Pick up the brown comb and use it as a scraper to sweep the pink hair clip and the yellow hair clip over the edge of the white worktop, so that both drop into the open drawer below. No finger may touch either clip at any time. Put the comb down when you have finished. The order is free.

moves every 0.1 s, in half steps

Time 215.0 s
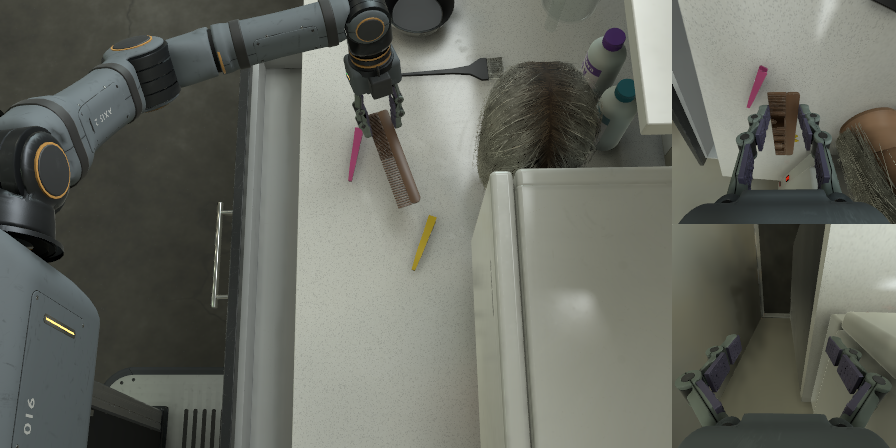C570 R541803226500600500500500600106e459746226 L497809405509596474594500533039e416748391

L455498627502486500500
L462510608502488500500
L471526586502490500500
L482542551
L489550522
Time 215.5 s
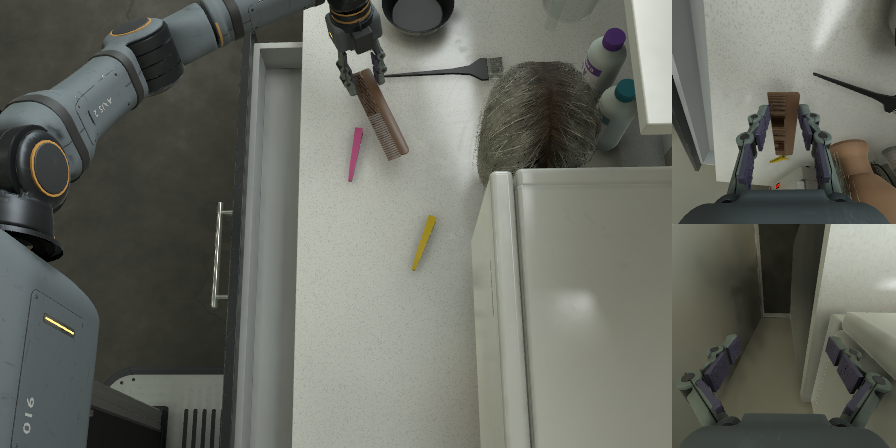C570 R541803227500600500500500600106e459746226 L491813424511596474591501540039e418743394

L495538503
hold
hold
hold
hold
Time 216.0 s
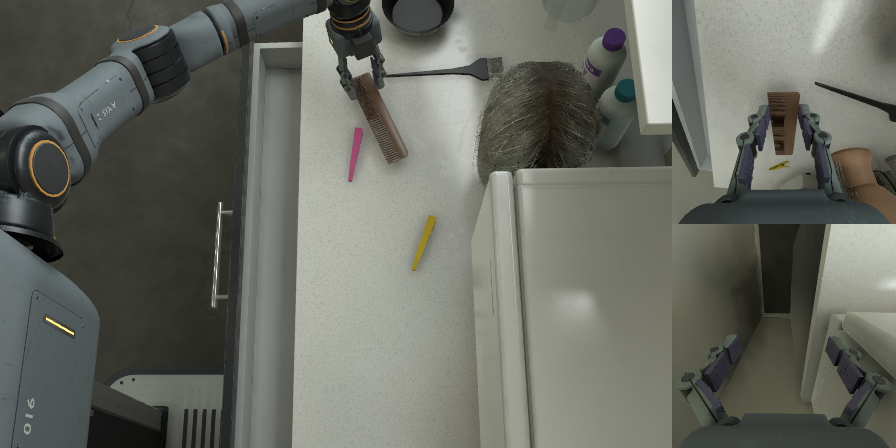C570 R541803226500600500500500600106e459746226 L491817424511596475591500540039e420744393

hold
hold
L497496495
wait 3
L497508497
L497520497
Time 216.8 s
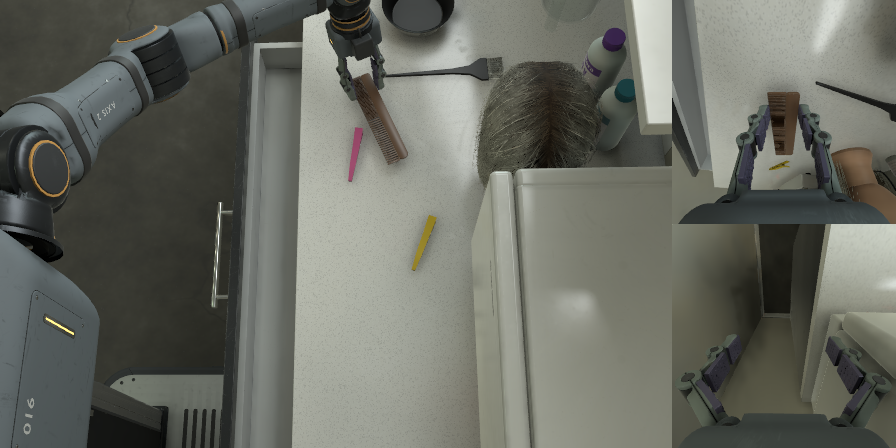C570 R541803226500600500500500600106e459746226 L491818424511596475591500540039e419744392

L497532497
L495534497
L483524492
L471510485
L459502480500506498500
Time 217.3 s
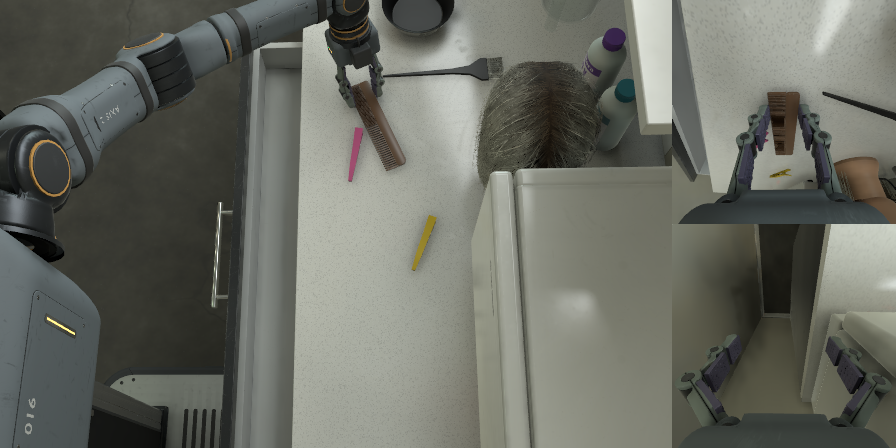C570 R541803226500600500500500600106e459746226 L490824423510596475591500540039e419746391

L458496478499514498500
L460496478498526500500
L466496478498536500500
L468496478500544502500
L468496480500546502500
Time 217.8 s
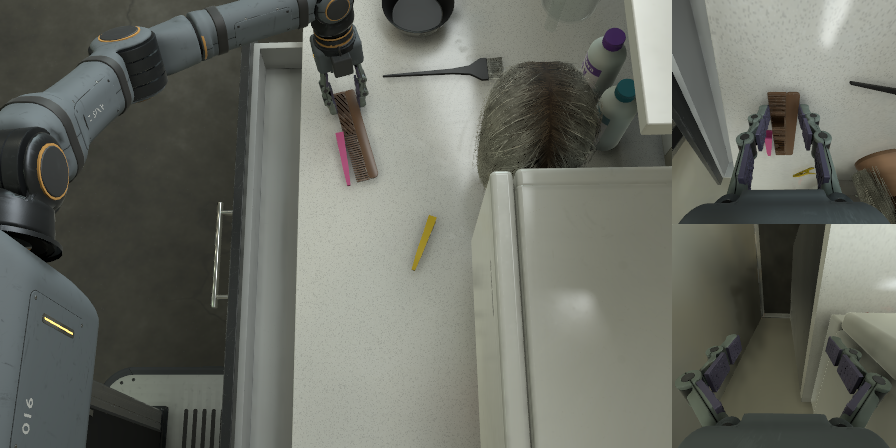C570 R541803226500600500500500600106e459746226 L482824419507596474597500524039e411746394

L462496485500542500500
L457496490500534500500
L448496494500524500500
L442496494
L435496497
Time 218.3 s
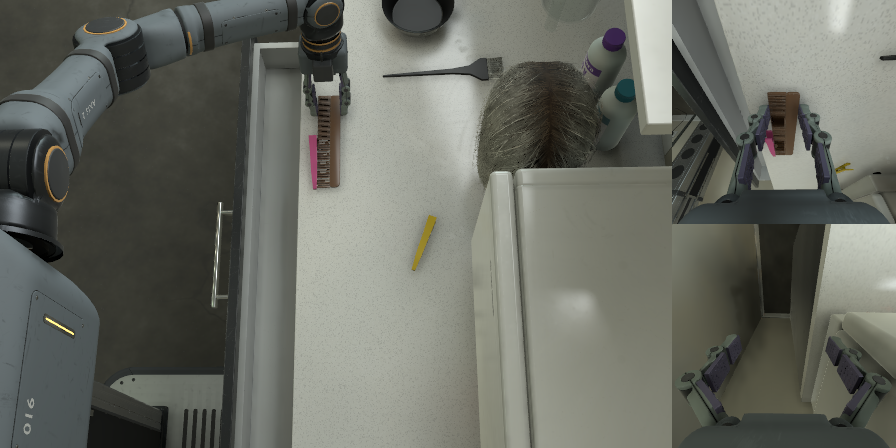C570 R541803226500600500500500600106e459746226 L474824418500596473600500501039e405743397

L435496497498502500500
L439496498
L447494498
L464480498
L483464494
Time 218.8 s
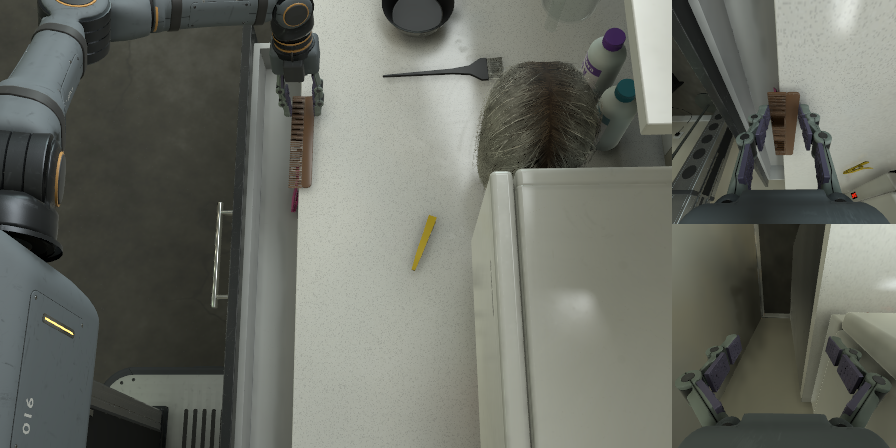C570 R541803226500600500500500600106e459746226 L463823418500596473600500500039e396732403

L505452487500494502500
L526452477500490502500
L554466461500480500500
L580482447500472500500
L600494435500466498500
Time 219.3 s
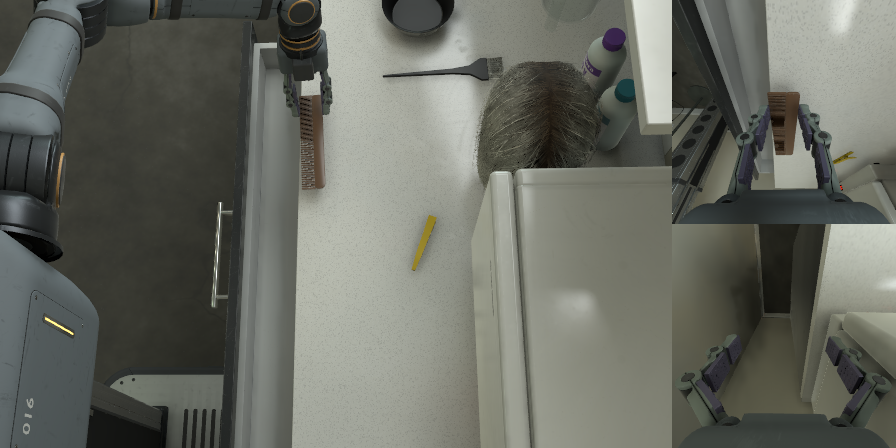C570 R541803226500600500500500600106e459746226 L470816413502596473600501509039e397729404

L609500431500462498500
L614500428500462498500
L614500428500460498500
L614500426500460498500
L612500428500460498500
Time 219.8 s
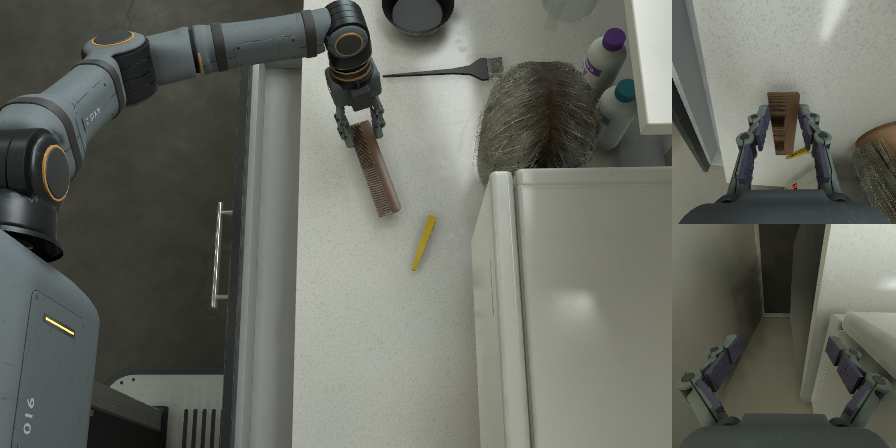C570 R541803226500600500500500600106e459746226 L493817399509596474594501535039e410749392

L612500428500462498500
L606500433502464499500
L590500443502470499500
L566500456502476499500
L537498472
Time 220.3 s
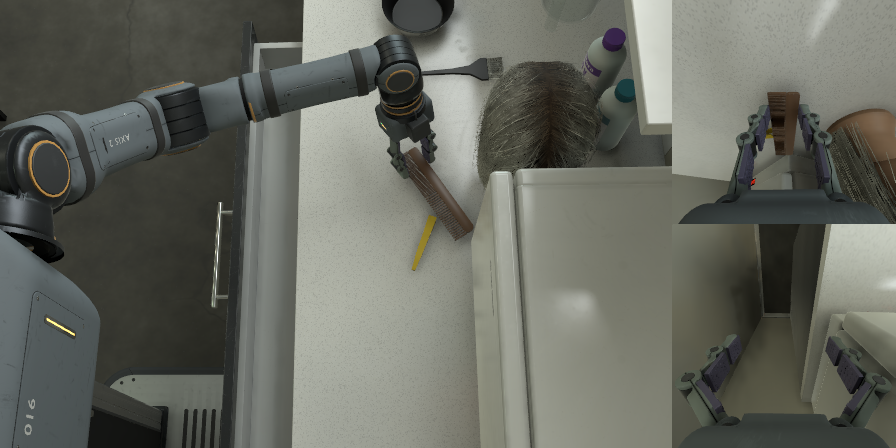C570 R541803226500600500500500600106e459746226 L513817387515596477583500556039e426757378

L515498487
L503498495500498500500
L498498500
hold
hold
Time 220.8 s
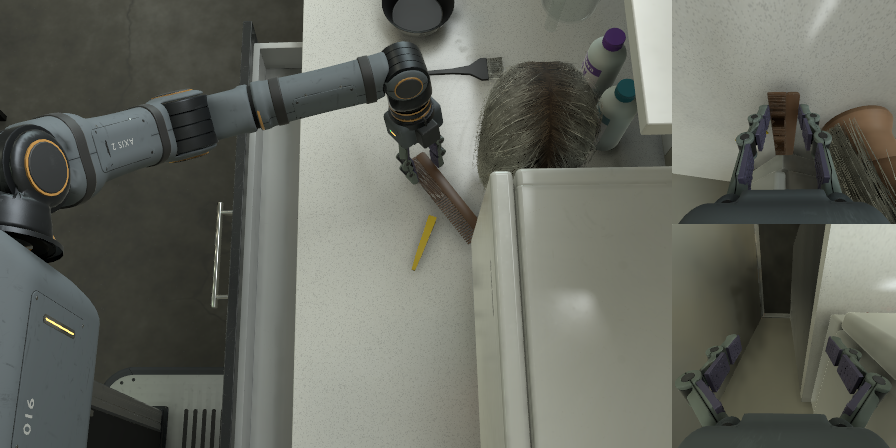C570 R541803226500600500500500600106e459746226 L516817386516596478581500558039e428757376

L497510497
L496522499
L496532499
L495532497
L486524489
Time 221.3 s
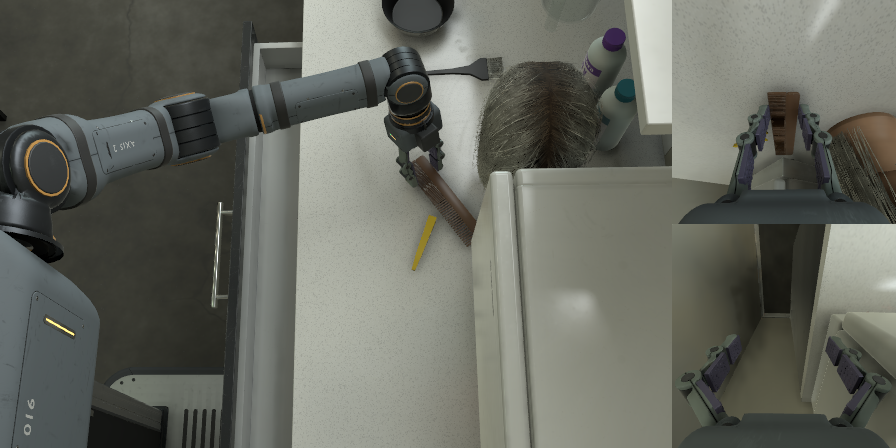C570 R541803226500600500500500600106e459746226 L516822386515596478581501558039e429758374

L474512481
L467502476500504498500
L463496473500512500500
L468496472498524500500
L472498473498536500500
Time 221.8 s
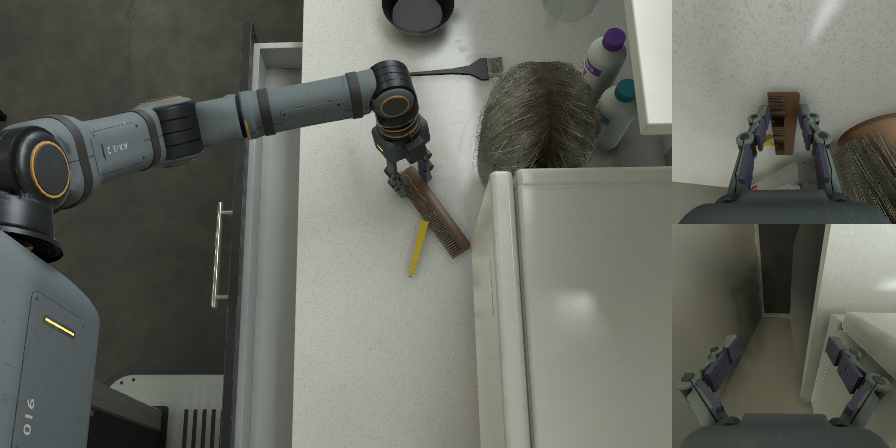C570 R540803226500600500500500600106e459746226 L510823381515596477584500554039e423760375

L473498475498542500500
L473498477500546500500
L472496479500546500500
L468498480500546500500
L465498482500546502500
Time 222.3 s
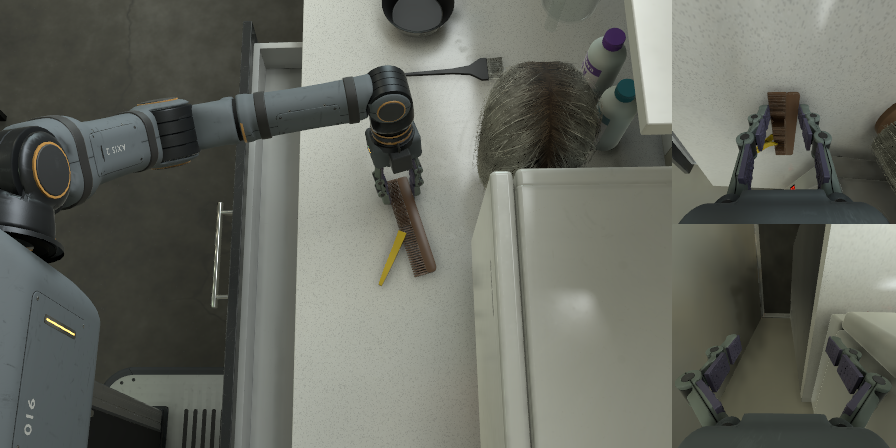C570 R541803226500600500500500600106e459746226 L505823377508596473597500526039e421761375

L461498484500544502500
L456496487500538500500
L448498492500528500500
L433498495500518500500
L420498498
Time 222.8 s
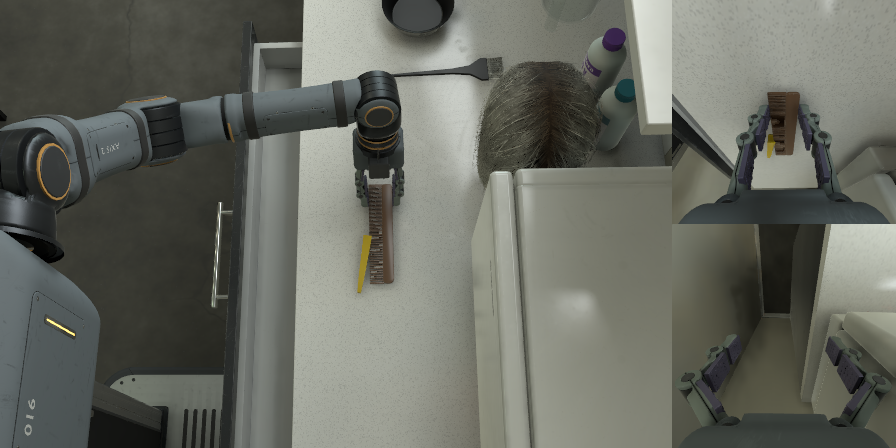C570 R541803226500600500500500600106e459746226 L496824375501596473600500501039e415762377

L410498499
L408498499
L414498498
L422498498
L430498500
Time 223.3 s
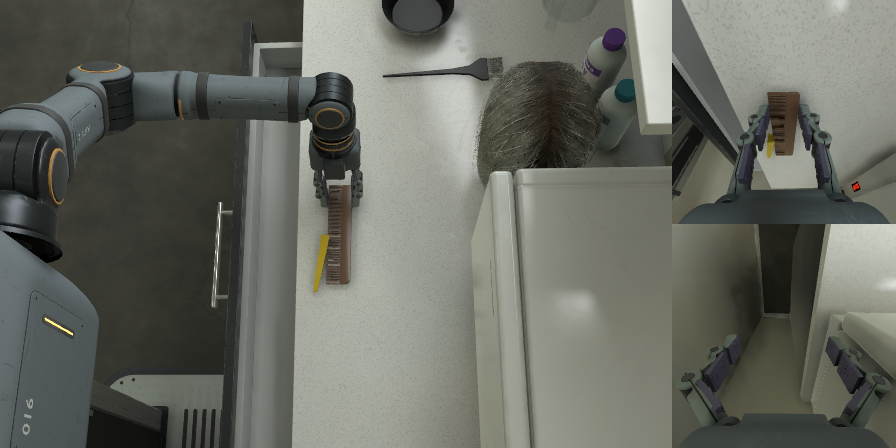C570 R540803226500600500500500600106e459746226 L479824375500596473600500500039e398755387

L434496499
L436496499
L437496497
L441496498
L447496498
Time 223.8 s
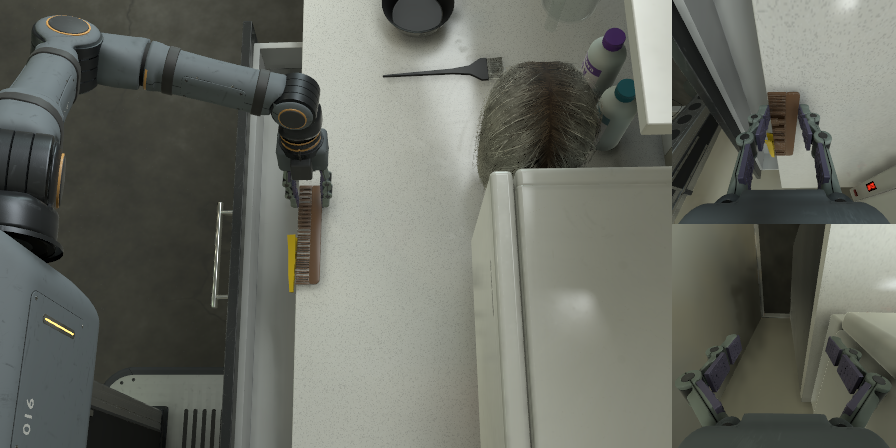C570 R541803226500600500500500600106e459746226 L467824375500596473600500500039e390742398

L464496498
hold
hold
L496498499
hold
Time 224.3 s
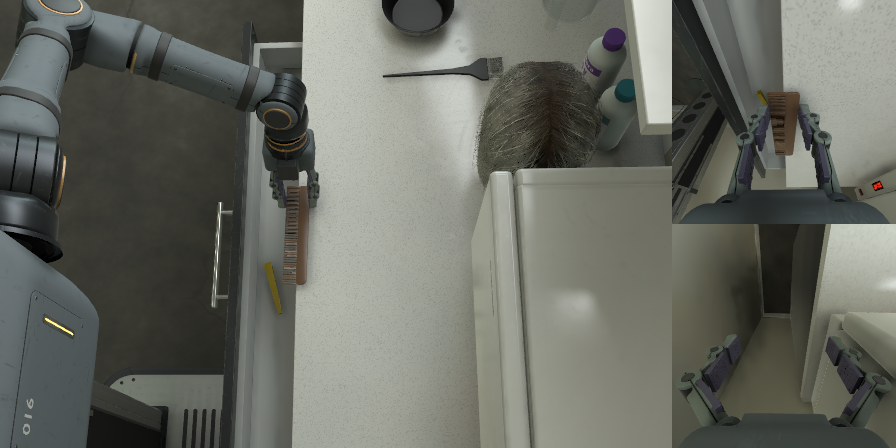C570 R541803226500600500500500600106e459746226 L462823375500596472600500500039e389735401

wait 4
L496498499
hold
hold
hold
L506486499
L518476500
L547476501
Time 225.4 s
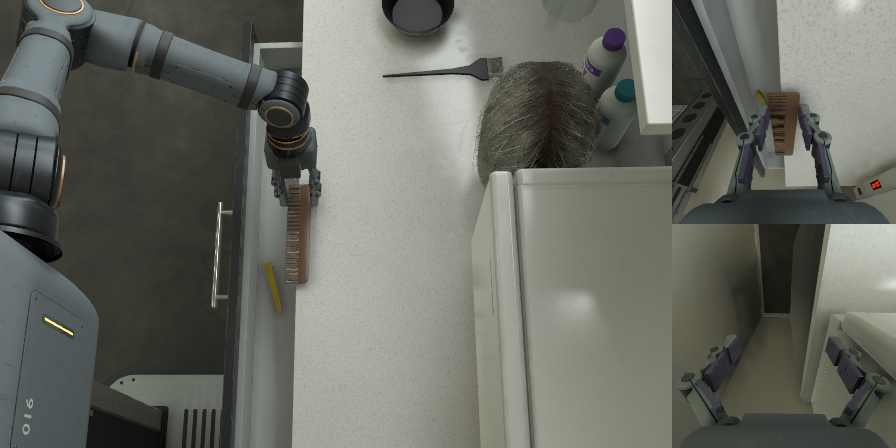C570 R541803226500600500500500600106e459746226 L464822375500596472600500500039e389735401

L568486500
L566506497
L547520495
L522520493
hold
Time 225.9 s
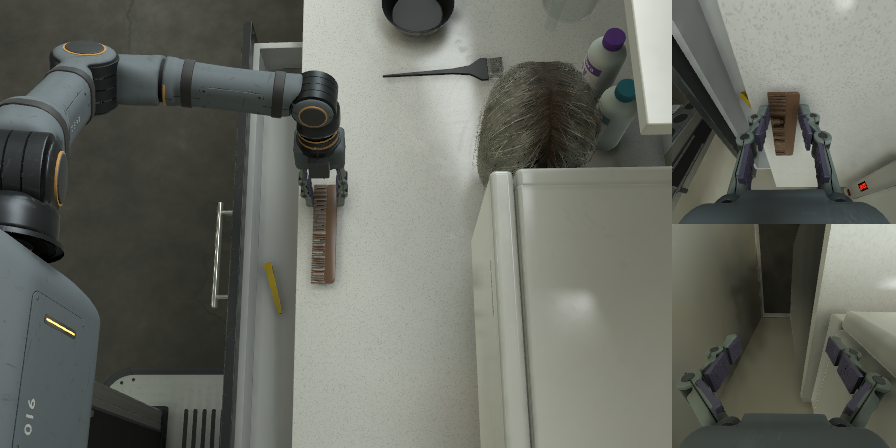C570 R541803226500600500500500600106e459746226 L474824375499596472600501500039e395751391

hold
hold
hold
hold
hold
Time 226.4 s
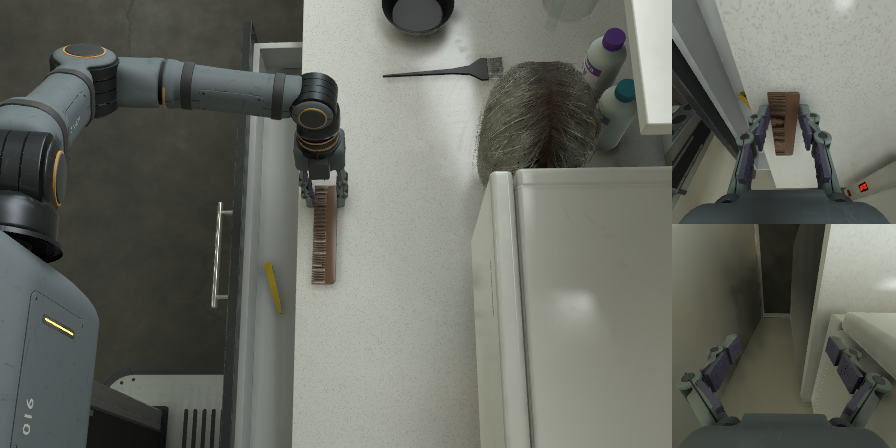C570 R541803226500600500500500600106e459746226 L474824375500596472600500500039e395752391

L499498498500500500519
hold
hold
hold
hold
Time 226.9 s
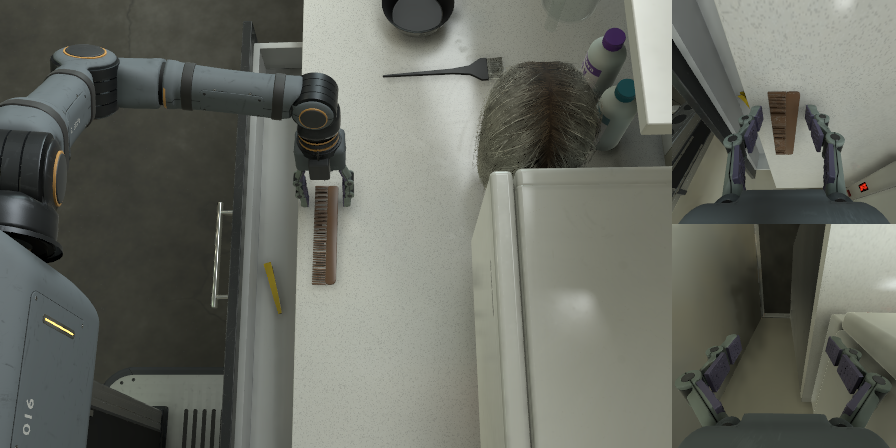C570 R541803226500600500500500600106e459746226 L475824375500596472600500500058e395752391

hold
L498494500
L498482500
L498466500500500500540
L498442500500500500540
L498422500500500500540
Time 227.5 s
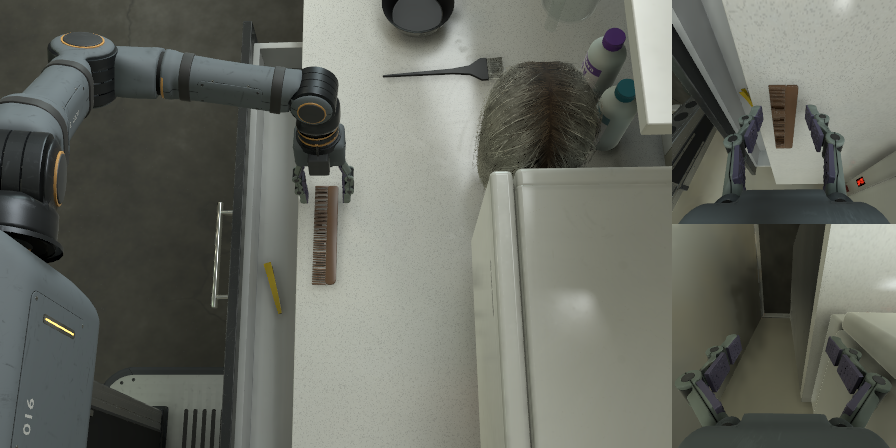C570 R541803226500600500500500600106e459746226 L475819375500596472600500500058e395748393

L498404500500500500540
L496398499500500500540
L497410497500500500540
L495430497500500500540
L495458497498500501531
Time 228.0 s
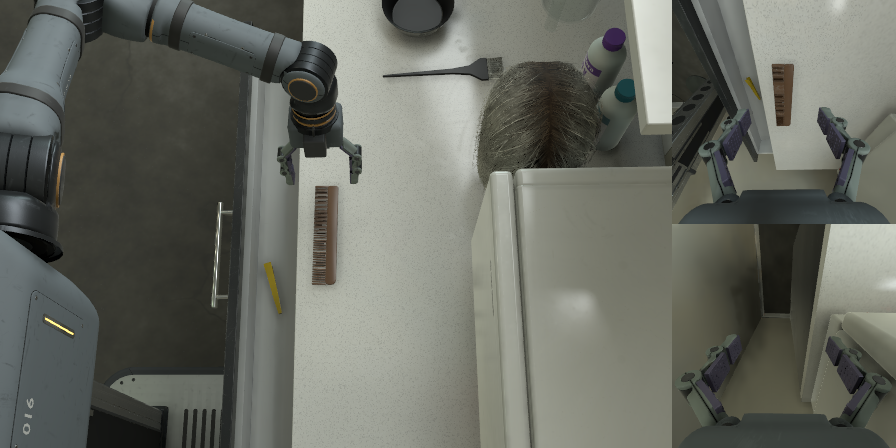C570 R541803226500600500500500600106e459746226 L475802375500596473600500500095e398725406

hold
hold
L496496499500500500500
L494496499
hold
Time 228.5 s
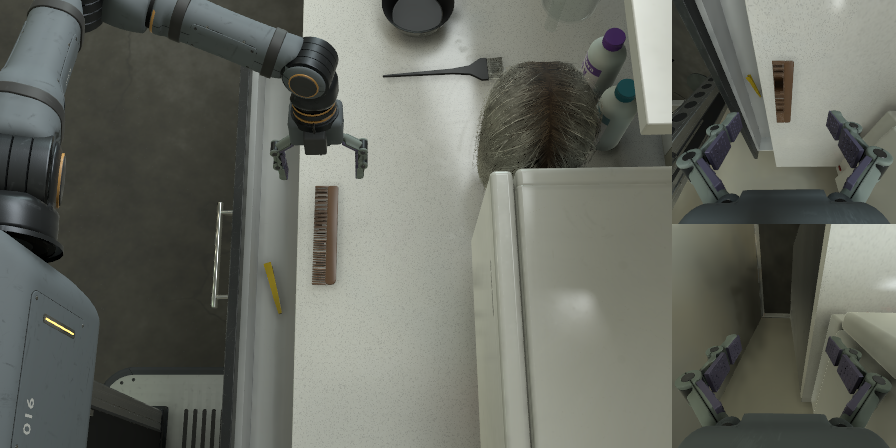C570 R541803226500600500500500600106e459746226 L475800375500596472600500500106e399721407

hold
hold
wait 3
L494496501
hold
hold
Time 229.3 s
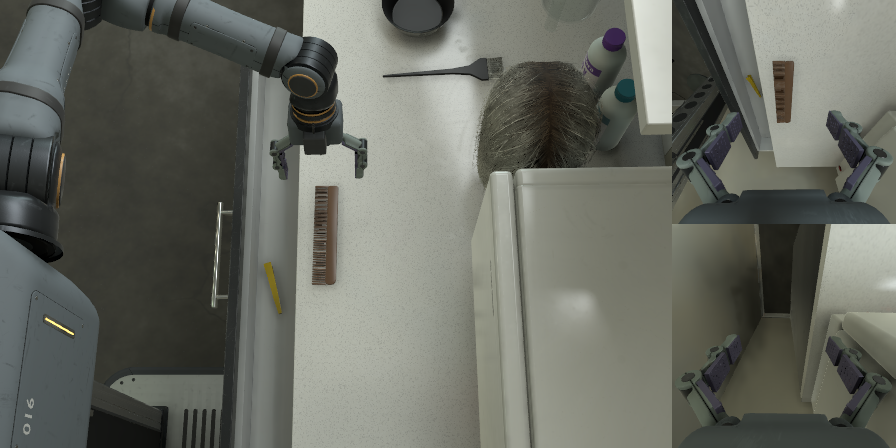C570 R541803226500600500500500600106e459746226 L475800375500596473600500500106e399719407

L494496499
hold
hold
hold
hold
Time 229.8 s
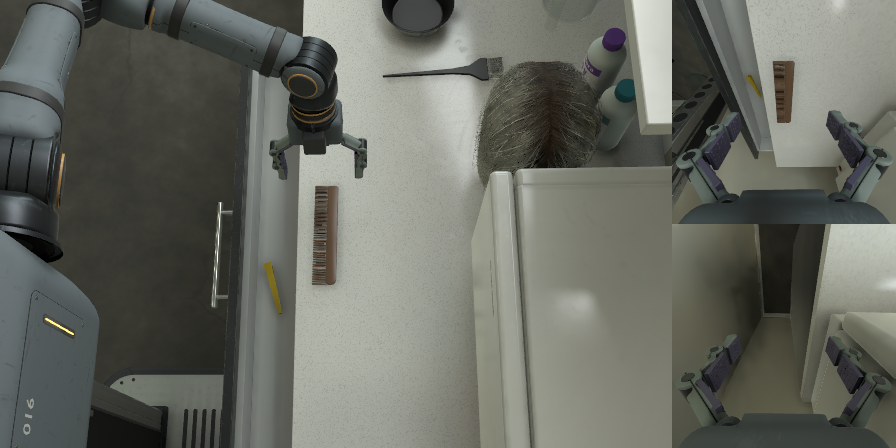C570 R541803226500600500500500600106e459746226 L475800375500596472600500500106e399719407

hold
hold
hold
hold
hold
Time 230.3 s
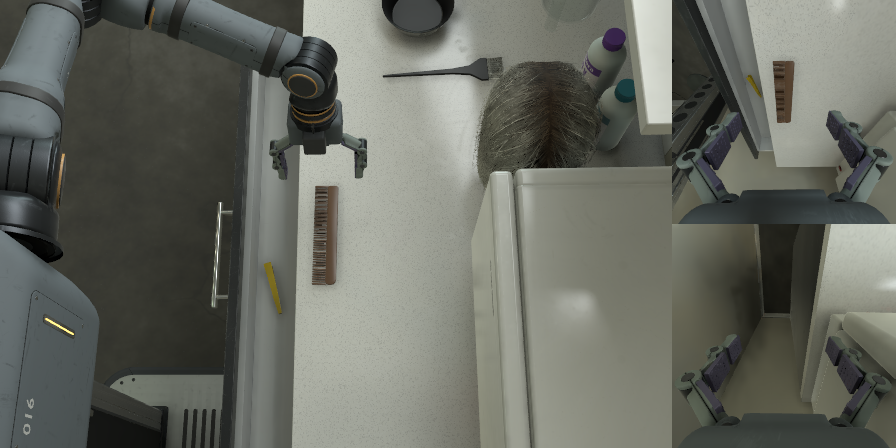C570 R541803226500600500500500600106e459746226 L475800375500596472600500500106e399719407

done
